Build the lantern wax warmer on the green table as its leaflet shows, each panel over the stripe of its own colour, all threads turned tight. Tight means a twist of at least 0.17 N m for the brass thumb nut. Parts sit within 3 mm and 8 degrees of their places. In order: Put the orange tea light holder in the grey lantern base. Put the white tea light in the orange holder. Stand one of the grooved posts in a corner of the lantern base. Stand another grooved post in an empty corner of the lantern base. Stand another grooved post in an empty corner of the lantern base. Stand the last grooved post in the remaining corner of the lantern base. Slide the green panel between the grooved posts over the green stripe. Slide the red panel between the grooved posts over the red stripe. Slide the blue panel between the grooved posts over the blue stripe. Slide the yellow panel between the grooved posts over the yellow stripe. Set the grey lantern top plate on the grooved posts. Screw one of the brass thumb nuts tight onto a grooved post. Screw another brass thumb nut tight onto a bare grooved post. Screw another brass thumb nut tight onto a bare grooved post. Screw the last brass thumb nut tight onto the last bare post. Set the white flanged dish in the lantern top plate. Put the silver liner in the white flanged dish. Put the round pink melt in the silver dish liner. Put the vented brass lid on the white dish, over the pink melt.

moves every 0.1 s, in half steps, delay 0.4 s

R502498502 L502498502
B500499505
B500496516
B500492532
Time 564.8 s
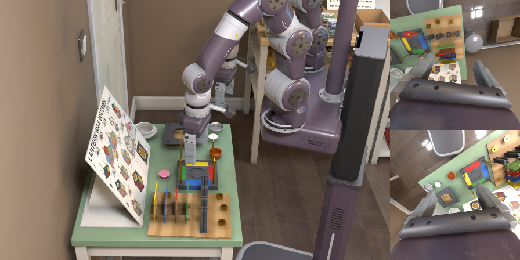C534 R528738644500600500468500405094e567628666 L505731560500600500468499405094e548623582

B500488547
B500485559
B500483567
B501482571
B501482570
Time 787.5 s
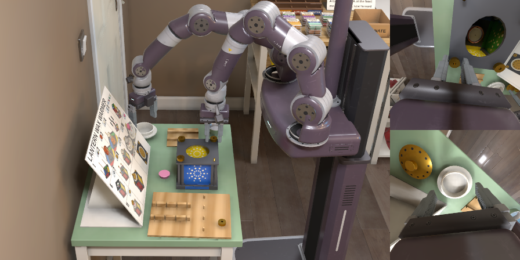C534 R454788686500600500567500574092e508687690 L519774637499600500401499485032e551656621

L504498500500394500500
L504498500500394500500
L502498500500394500500
L502498498500394500500
L502500498500396500500
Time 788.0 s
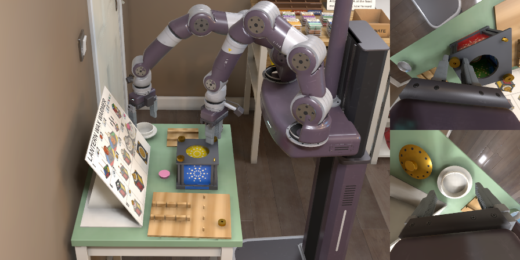C534 R454788686500600500567500574092e508687690 L519774637499600500458500409032e551656621

L502500500500396500500
L502498500500394502500
L502498500500394502500
L502498498500394500500
L502498498500394500500
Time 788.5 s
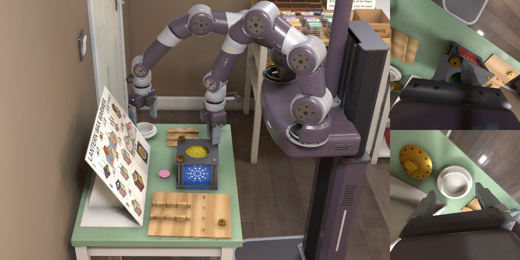C534 R454788686500600500567500574092e508687690 L519774637500600500551500414032e551656621

L502498500500394502500
L502500500500394502500
L502500498500394500500
L502498498500418500500
L502498500500460500500
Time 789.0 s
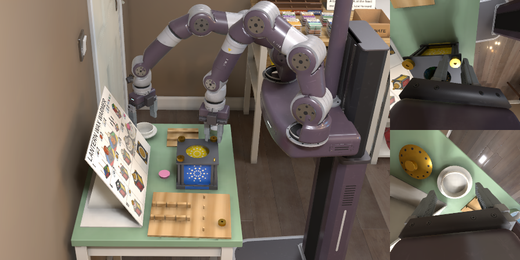C534 R454788686500600500567500574092e508687690 L519774637500600500600500495032e551656621

hold
hold
L502498498500500502485
hold
hold
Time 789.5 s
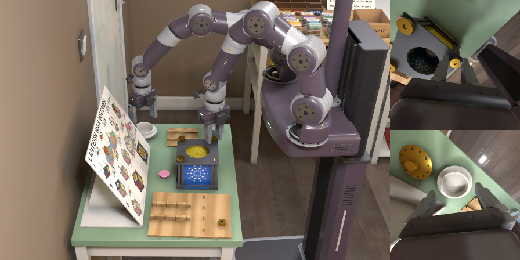C534 R454788686500600500567500574092e508687690 L519774637500600500586500550032e551656621

hold
L502498498500524500500
L502498498500566500494
L502498498500596500500
L502498498500604500500
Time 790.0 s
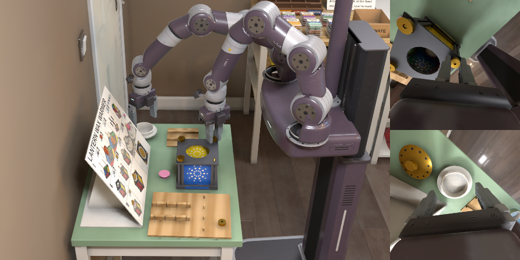C534 R454788687500600500567500574092e508687690 L519774637499600500586501551023e551656621

L502498498500606500500
L502498498500606500500
L502498498500606498500
L500498498500606498500
L500498498500606500500
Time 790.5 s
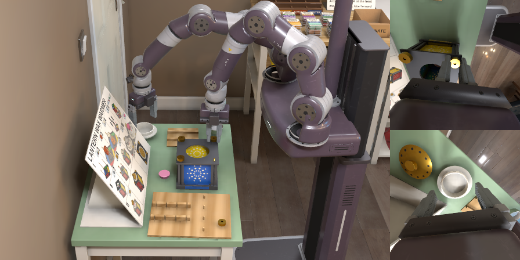C534 R454788687500600500567500574092e508687690 L519774637499600500598501482022e551656621

L500498498500606500500
L500498498500606500500
L500498498500606500500
L500498500500606500500
L500498500500604500500
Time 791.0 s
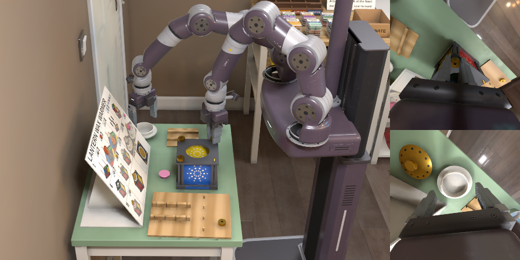C534 R454788687500600500567500574092e508687690 L519774637500600500531500405022e551656621

L500498500500606500500
L500498500500606500500
L500498500500606500500
L500498500500606500500
L500498500500606500500
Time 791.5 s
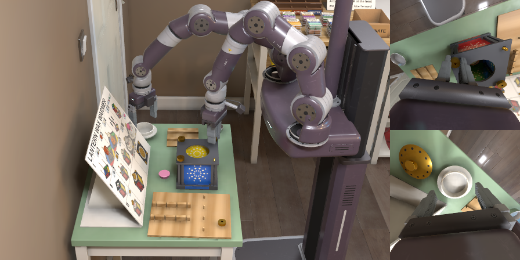C534 R454788686500600500567500574092e508687690 L519774637500600500438500422022e551656621

L502498500500606500500
L502498500500606500500
L502498500500604500500
L502498500500606500500
L502498500500606500500
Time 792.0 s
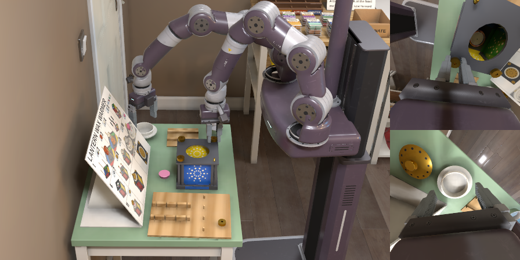C534 R454788686500600500567500574092e508687690 L519774637499600500400500508022e551656621

L502498500500606498500
L502498500500606498500
L502498500500606500500
L502498500500606500500
L502498500500582500500
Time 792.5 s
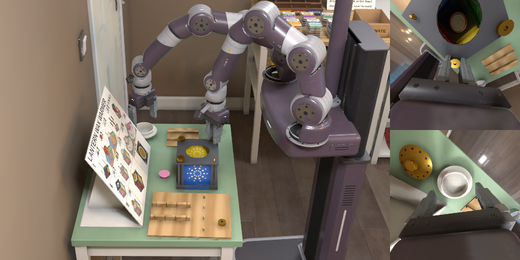C534 R454788686500600500567500574092e508687690 L519774637499600500451500587022e551656621

L502498500500540500500
hold
hold
L502498500500500500510
hold
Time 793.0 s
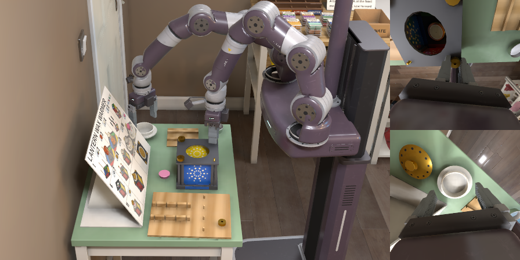C534 R454788686500600500567500574092e508687690 L519774637499600500525500597022e551656621

hold
L502500498
L502500498500492500500
L502498498500456500500
L502498498500418500500
L502498498500398500500
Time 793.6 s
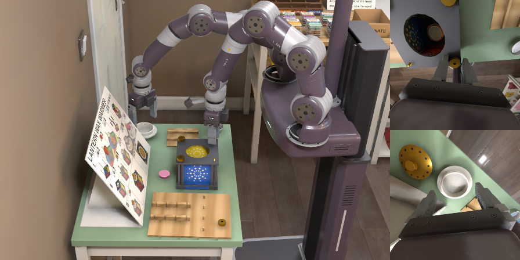C534 R454788687500600500567500574092e508687690 L519774637499600500526500597032e551656621

L502498500500394500500
L502498500500394502500
L502500500500396502500
L504500498500394500500
L502498498500394500500
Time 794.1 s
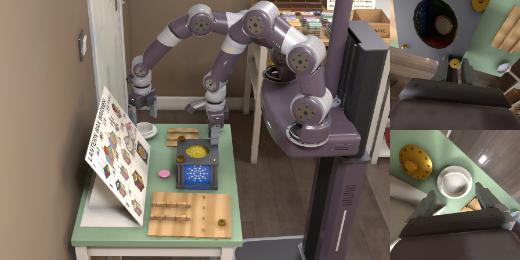C534 R454788686500600500567500574092e508687690 L519774637500600500466500594032e551656621

L502498500500394500500
L502498500500396500500
L502498500500396500500
L502498498500394500500
L502498498500394500500
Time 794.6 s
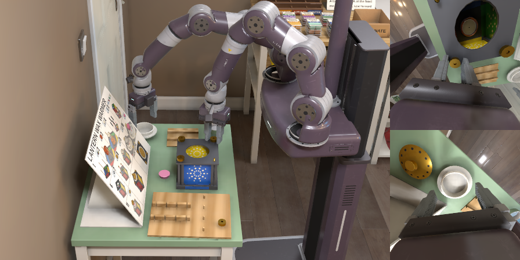C534 R454788686500600500567500574092e508687690 L519774637499600500403499524032e551656621

L502500498500394500500
L502500500500394500500
L502498500500394500500
L502498500500394500500
L502498500500394500500
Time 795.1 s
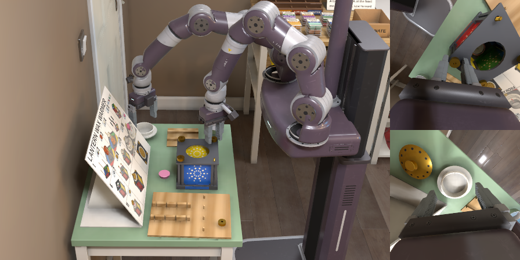C534 R454788686500600500567500574092e508687690 L519774637500600500426500433032e551656621

L502498498500396500500
L502498498500394502500
L502500500500394502500
L502500500500396500500
L502498500500394500500
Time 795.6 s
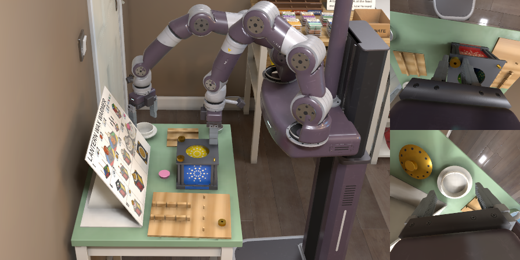C534 R454788686500600500567500574092e508687690 L519774637500600500515500401032e551656621

L502498498500402500500
L502498498500438500500
hold
hold
L502498500500500502485
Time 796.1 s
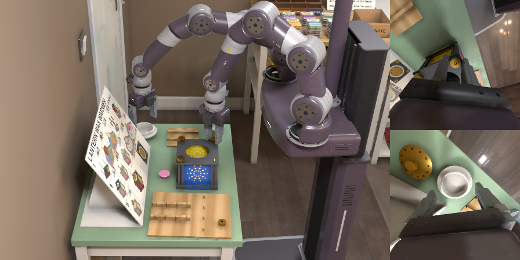C534 R454788686500600500567500574092e508687690 L519774637500600500590500457032e551656621

hold
hold
hold
L502498500500508500500
L502500500500544500494
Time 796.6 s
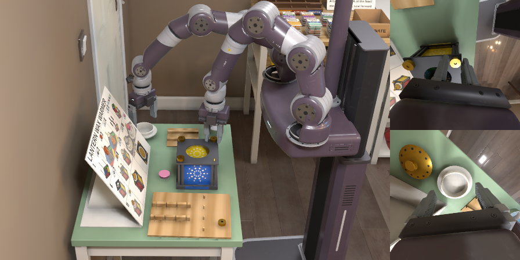C534 R454788686500600500567500574092e508687690 L519774637500600500597500475023e551656621

L502500500500582500500
L502500500500600500500
L502500500500604500500
L502500500500604500500
L502500500500604498500
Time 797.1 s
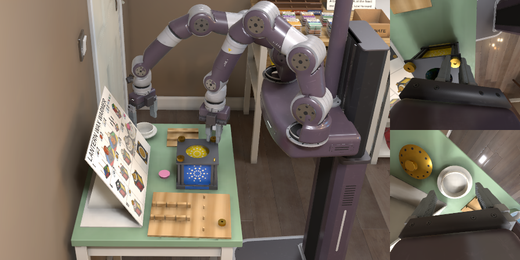C534 R454788686500600500567500574092e508687690 L519774637499600500589500454022e551656621

L502500500500604498500
L502500500500604500500
L502500500500604500500
L502500500500606500500
L502500498500604500500
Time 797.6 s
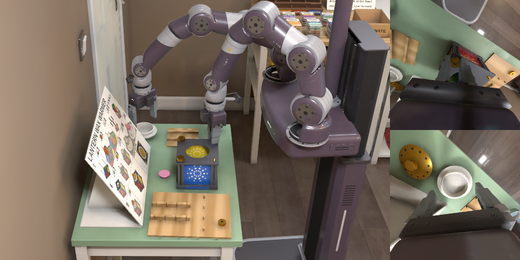C534 R454788686500600500567500574092e508687690 L519774637499600500513500401022e551656621

L502500498500604500500
L502500498500604500500
L502500498500606500500
L502500498500604500500
L502500498500604500500
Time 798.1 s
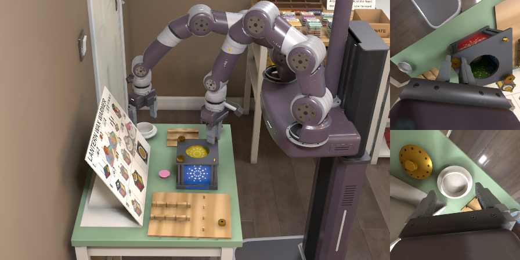C534 R454788686500600500567500574092e508687690 L519774637499600500433499426022e551656621

L502500498500604498500
L502500498500604498500
L502500498500604500500
L500498498500598500500
L500498498500562500500
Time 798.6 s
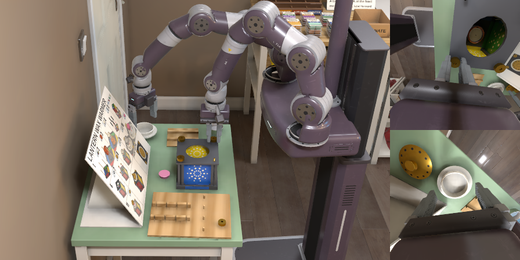C534 R454788687500600500567500574092e508687690 L519774637499600500401499513022e551656621

L500498498500524500500
hold
hold
L500498498500518500500
L500498498500534500500
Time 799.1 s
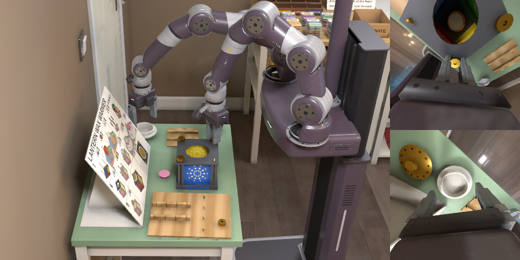C534 R454788687500600500567500574092e508687690 L519774637500600500445500583022e550656621

L500498498500542502500
L500500500500540502500
L502500500500526500500
hold
hold
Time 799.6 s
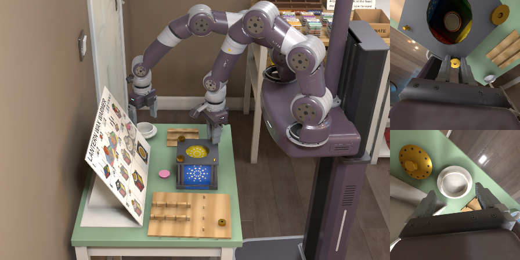C534 R454788687500600500567500574092e508687690 L519774637500600500460500591022e550656621

hold
L500498498500516500500
L500498498500526500500
L502498500500520502500
hold
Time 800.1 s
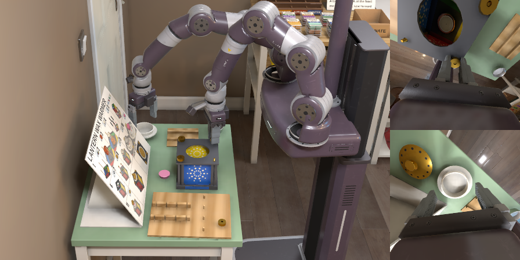C534 R454788686500600500567500574092e508687690 L519774637500600500474500596022e550656621

L502498500500504500500
hold
hold
L502498500500502500511
hold
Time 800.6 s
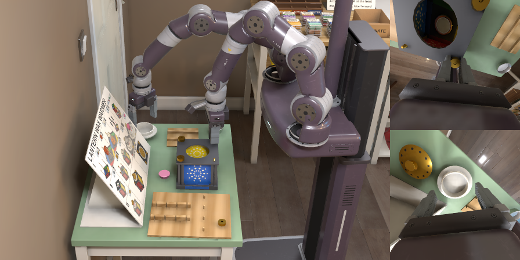C534 R454788686500600500567500574092e508687690 L519774637499600500485500599023e551656621

hold
L502500498
hold
hold
hold
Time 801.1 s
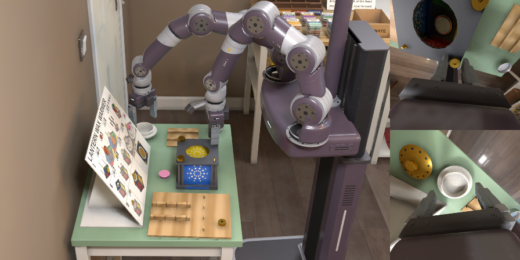C534 R454788687500600500567500574092e508687690 L519774637500600500486500599034e551656621

L502482492500498500500
L503466482500492500500
L505466464500480500500
L508474450500466500503
L508482446500460500500
L506488448500458500500
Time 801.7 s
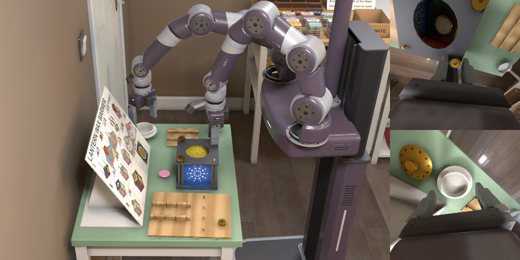C534 R454788687500600500567500574092e508687690 L519772636500600500485500599034e552654619

L506494450498458500500
L506498450498456500500
L506498446498450500500
L506498440498442500500
L508500438498440500500
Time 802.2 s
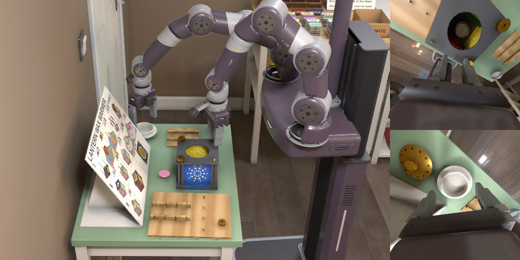C534 R454788686500600500567500574092e508687690 L520766623500600501455499589037e556650611

L508500440500438500500
L508500442498436500500e507502472
L506500442498436500500
L506498442498438500500
L506498442498436500500
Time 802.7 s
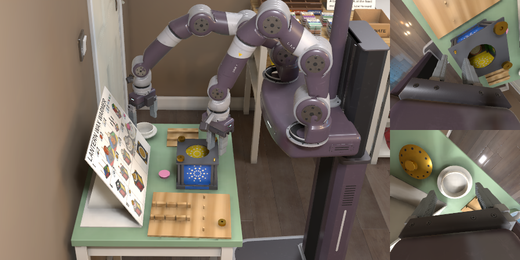C534 R454788686500600500567500574092e508687690 L521766608500600500418500557037e557649603

L506500444498436500500
L506500444498436500500
L506498444498438498500
L506498444498438498500
L506500444498438500500
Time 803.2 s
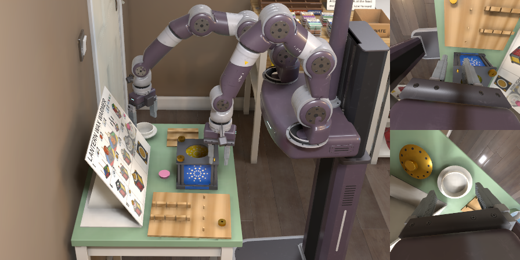C534 R454788686499600500567500574092e508687690 L522766593500600501400500501037e558649596

L508502444498438500500
L508506444498438500500
L506512444498440500500
L506524448498442500500
L506534452498440498500
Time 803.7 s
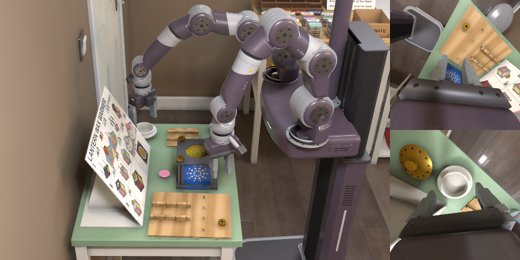C534 R454788686500600500567500574092e508687690 L523766580500600501412500452037e558650590

L505548462498440498500
L503558474498440500500
L503566486498442500500
L504568494498448500500
L504558500498464502500
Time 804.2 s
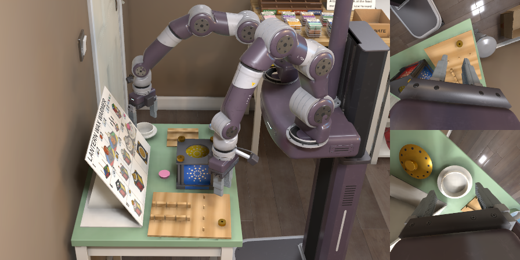C534 R454788686499600500567500574092e508687690 L525771566500600501451501413037e555654581

L502542500498478502500
L502522502
hold
hold
hold
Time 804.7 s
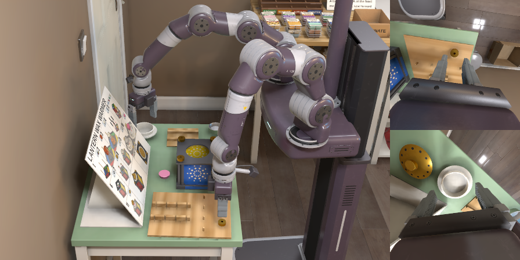C534 R454788686499600500567500574092e508687690 L525789562501600500498500400037e545667573

hold
L502518502
L504538502500498500500
L504544502
L502538500
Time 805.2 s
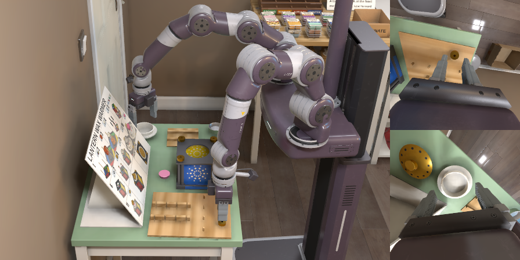C534 R454788686500600500567500574092e508687690 L525791562500600500500500400037e545668573

L504524502
hold
hold
L502496500500500502481
hold
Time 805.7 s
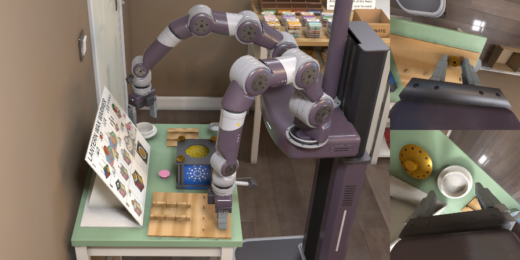C534 R454788686500600500567500574092e508687690 L525800562501600500501500400037e540675571

L500498500500500500500
hold
hold
hold
hold
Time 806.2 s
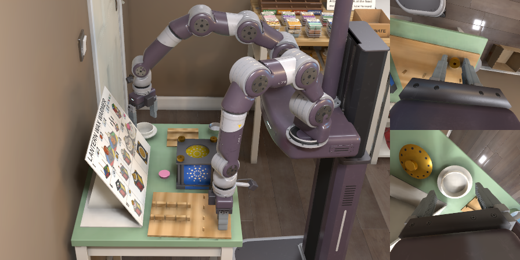C534 R454788686500600500567500574092e508687690 L525801562500600500501500400037e540676571

L502498502500500500491
hold
L502498500
hold
L502496500
L502480502500496500500
L502460508500490500500
L499452526500478500500
L494452546500466500500
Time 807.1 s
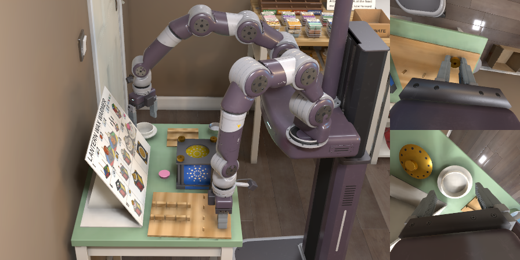C534 R454788686500600500567500574092e508687690 L525801562500600500501500400024e540676571

L492450564500452500500
L491450574500444500500
L491452576502438500500
L491452576502436500500
L491454574502434500500
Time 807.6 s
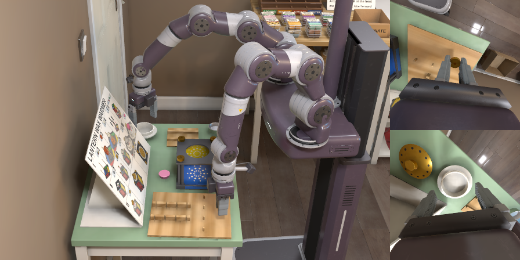C534 R454788686500600500567500574092e508687690 L524789571500600499526499403024e544665580

L491454574502434500500
L489452578502436500500
L491452578502438500500
L491456572502448500500
L494466562502460500500
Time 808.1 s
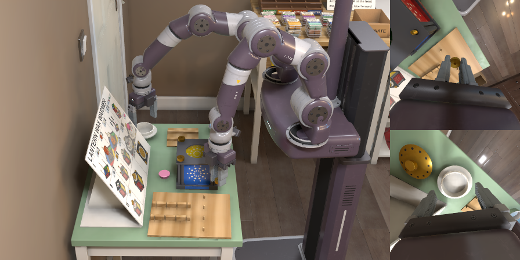C534 R454788686500600500567500574092e508687690 L522778588500600499571499430024e548657592

L494490546502472500500
L497510530502482498500
L497512514
hold
L504500500
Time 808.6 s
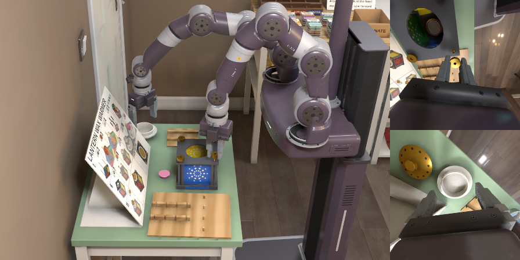C534 R454788686500600500567500574092e508687690 L519767608500600499596500472024e555651604

hold
hold
L502502498
L504506496
L504510498
